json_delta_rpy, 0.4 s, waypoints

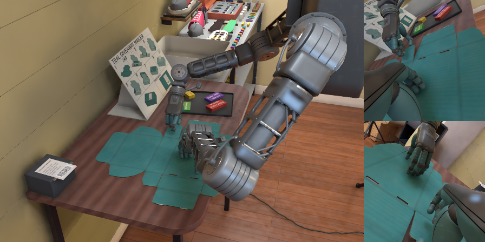R 507 -152 863, 0 11 -99, -5 99 10, 31, tips 16 15 108, 16 77 108, 6 44 74, -10 41 66. L 385 34 857, 1 -1 -100, -56 83 -1, 81, tips 15 2 124, 21 -94 125, 4 -95 125, -12 -94 122. Base. Camera 71 1099 1741, 26 -80 -54, -95 -30 -2

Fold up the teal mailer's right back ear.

{"right": {"position": {"x": -5.0, "y": 49.8, "z": 36.5}, "rotation": {"roll": 0.3, "pitch": 0.2, "yaw": 0.1}, "grip": 0.29, "thumb": {"thumb_x": 0.6, "thumb_y": 3.3, "thumb_z": -1.9}, "index": {"index_x": -0.1, "index_y": -0.6, "index_z": -0.4}, "middle": {"middle_x": 0.0, "middle_y": 0.0, "middle_z": -0.1}, "ring": {"ring_x": 0.0, "ring_y": 0.0, "ring_z": 0.1}}, "left": {"position": {"x": -1.3, "y": 2.5, "z": -11.0}, "rotation": {"roll": 0.3, "pitch": 0.3, "yaw": 0.2}, "grip": 0.66, "thumb": {"thumb_x": -1.1, "thumb_y": -13.2, "thumb_z": 1.0}, "index": {"index_x": 0.1, "index_y": 0.1, "index_z": 0.0}, "middle": {"middle_x": -1.0, "middle_y": -7.0, "middle_z": 2.0}, "ring": {"ring_x": 0.0, "ring_y": 0.2, "ring_z": 0.0}}, "base": {"forward": 0.0, "left": -0.1, "turn_left": 0.0}}
